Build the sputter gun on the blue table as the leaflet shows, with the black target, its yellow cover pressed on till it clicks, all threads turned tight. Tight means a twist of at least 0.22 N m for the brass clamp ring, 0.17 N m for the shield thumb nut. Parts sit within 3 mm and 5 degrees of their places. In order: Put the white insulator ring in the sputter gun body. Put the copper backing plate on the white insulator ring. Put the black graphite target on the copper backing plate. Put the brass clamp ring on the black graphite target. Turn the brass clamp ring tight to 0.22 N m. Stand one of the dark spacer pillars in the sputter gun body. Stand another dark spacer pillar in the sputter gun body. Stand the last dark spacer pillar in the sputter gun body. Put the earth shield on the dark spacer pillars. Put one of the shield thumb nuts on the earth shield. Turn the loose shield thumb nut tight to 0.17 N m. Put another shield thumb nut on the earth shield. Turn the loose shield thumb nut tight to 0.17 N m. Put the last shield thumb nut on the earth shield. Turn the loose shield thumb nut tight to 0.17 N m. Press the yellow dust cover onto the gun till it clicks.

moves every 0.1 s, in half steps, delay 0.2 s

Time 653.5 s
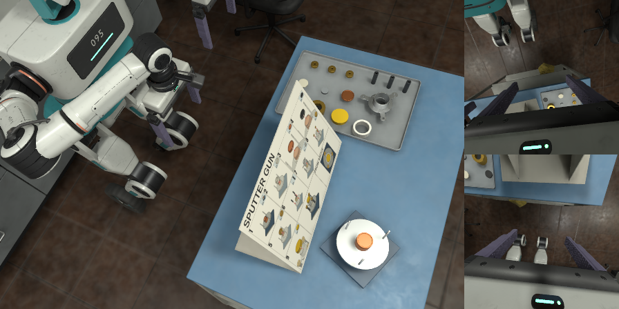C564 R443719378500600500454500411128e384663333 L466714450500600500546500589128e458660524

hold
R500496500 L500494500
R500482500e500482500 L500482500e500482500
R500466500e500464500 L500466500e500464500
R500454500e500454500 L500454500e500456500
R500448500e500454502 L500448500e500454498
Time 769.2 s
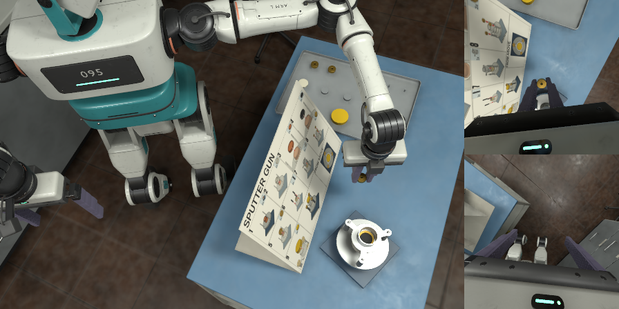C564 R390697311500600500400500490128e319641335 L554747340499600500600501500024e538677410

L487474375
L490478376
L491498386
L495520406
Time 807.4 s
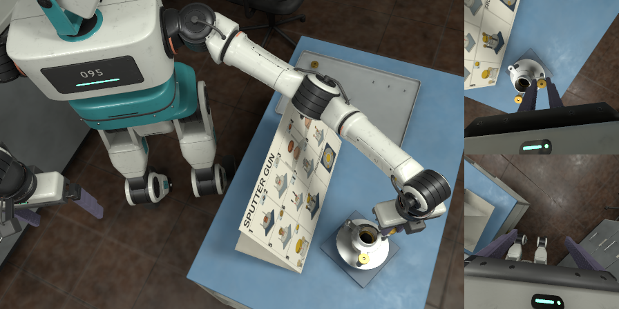C564 R390697311500600500400500490128e319641335 L567749313500600500598500520024e524691373

hold
hold
L500504500500488500500
L500508500500476500500
L498514500500480500500
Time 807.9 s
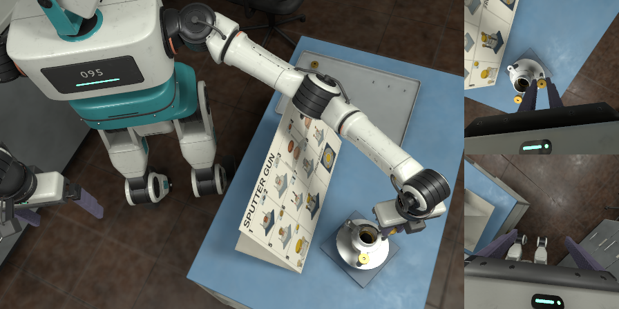C564 R390697311500600500400500490128e319641335 L567749313500600500598500521024e524691374

L498518500500488500500
L500518500
L500516500
L500510500
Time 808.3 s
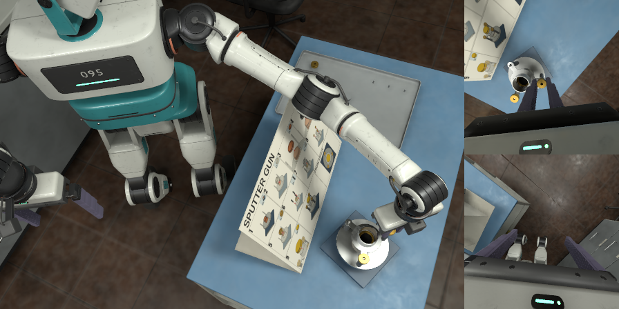C564 R390697311500600500400500490128e319642335 L567752313500600500594500533024e524693374

hold
hold
L498504500500550500500
L500504500500600500500
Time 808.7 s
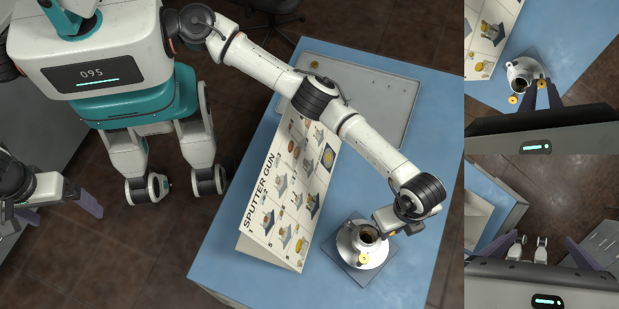C564 R389697311500600500400500490128e319641335 L567753313500600500594500533024e524693374

L500504500500618500500
L500504500500620500500
L500504500500620500500
L500504500500620500500
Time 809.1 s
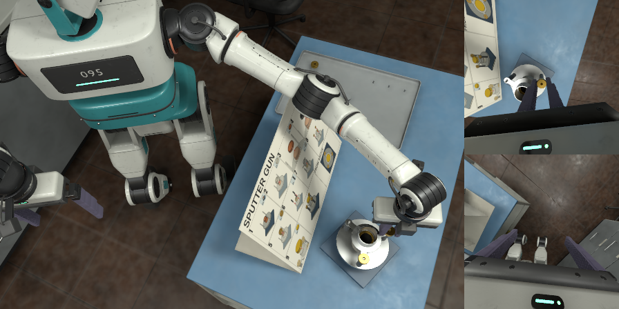C564 R389697311500600500400500490128e319642335 L568753313500600500594500466024e525692374

L500504500502622500500
L500504500500622500500
L500504500500620500500
L500504498500620500500
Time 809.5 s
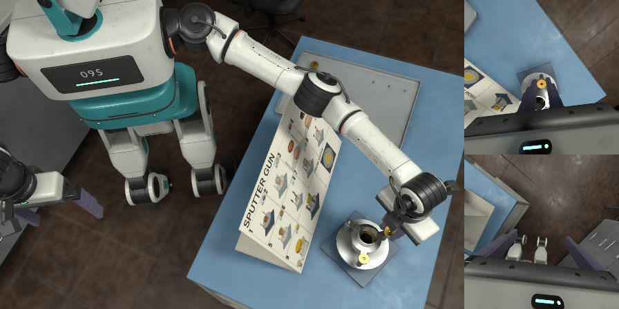C564 R389697311500600500400500490128e319642335 L568753313500600500532500405024e525690375

L500504500500620500500
L500504500500620500500
L500504500500620500500e500502498
L500504500500620500500
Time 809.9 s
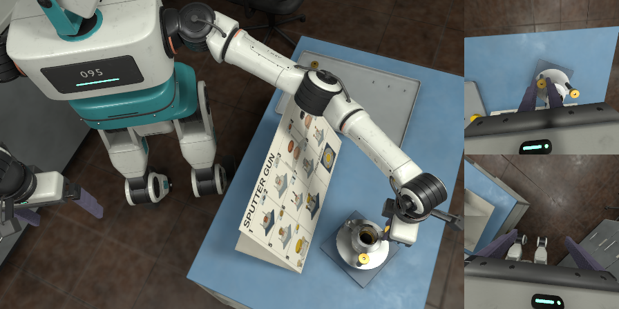C564 R389697311500600500400500490128e319641335 L568753313500600500446500416024e526689375

L500504500500620500500
L498504500500622500500
L498504500500622500500
L498504500500620500500
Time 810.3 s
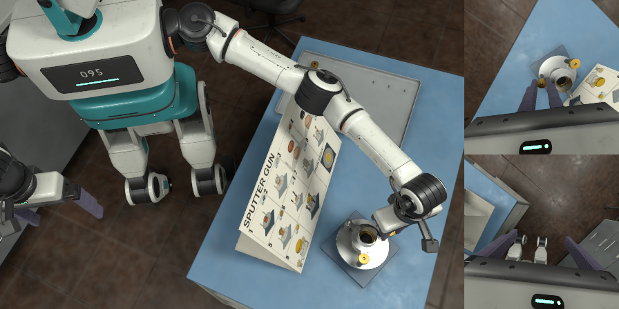C564 R390697311500600500400500490128e319641335 L567753313500600500401500489024e526689375

L500504500500620500500
L500504500500620500500
L500504500500620500500
L498504500500620500500
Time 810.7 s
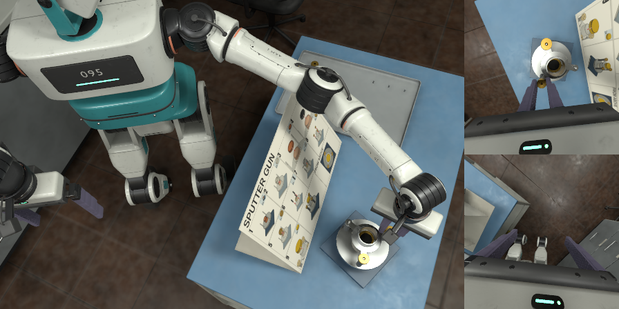C564 R389697311500600500400500490128e319641335 L567753313500600500429500571024e526688376

L498504500500620500500
L500504500500620500500
L500504500500620500500
L500504500500612500510
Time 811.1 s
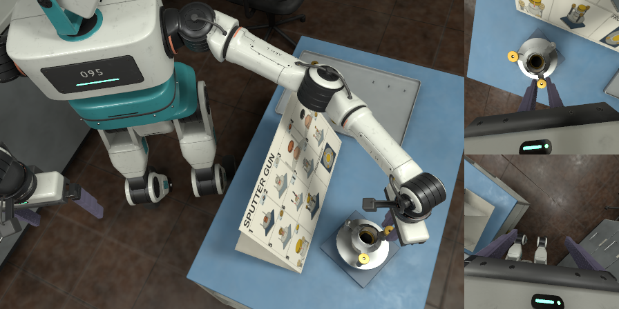C564 R390697311500600500400500490128e319641335 L567753313500600500510500599024e527687376

L500504500500572500507
hold
hold
hold
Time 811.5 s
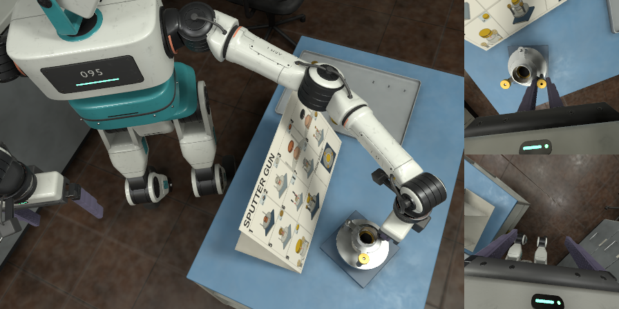C564 R389697311500600500400500490128e319641335 L567753313500600500568500573024e527687376

hold
L500498500500492500500
L500500500500452500500
L500500500500408500500
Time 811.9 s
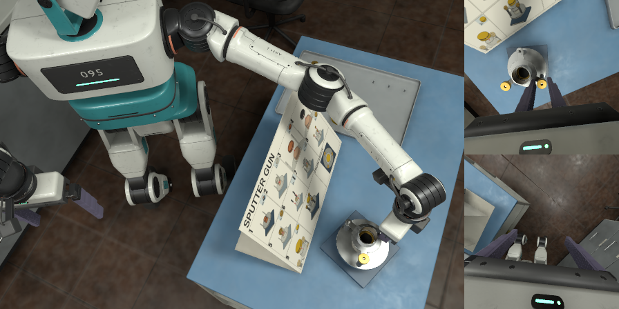C564 R390697311500600500400500490128e319641335 L567754313500600500568500573031e527687376

L502500500500388500500e497508492
L500500500500384500500
L500500500500384500500
L500498500500384500500
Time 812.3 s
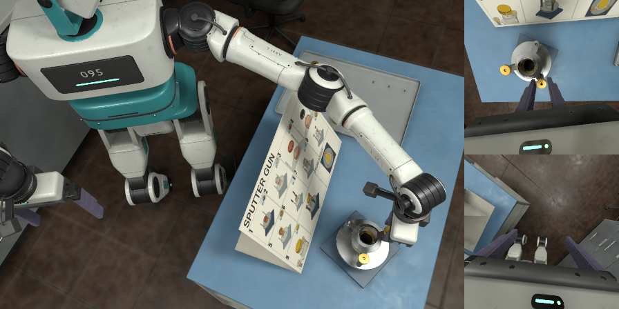C564 R390697311500600500400500490128e319641335 L567753313500600500507500600031e526688376

L500500500500384500500
L500502500500384500500
L500500500500384500500
L500500500500384500500
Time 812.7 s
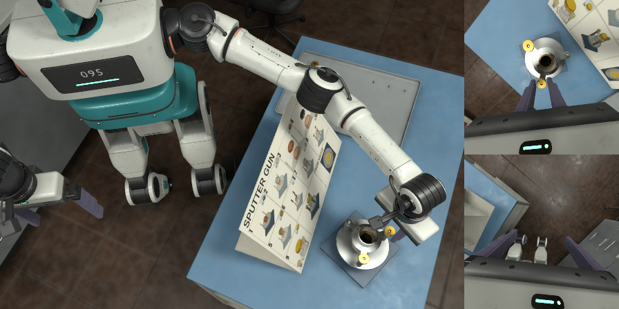C564 R390697311500600500400500490128e319641335 L567753313500600500436500577031e526688376

L500500500500384500500
L500500500500384500500
L500500500500384500500
L500500500500384500500
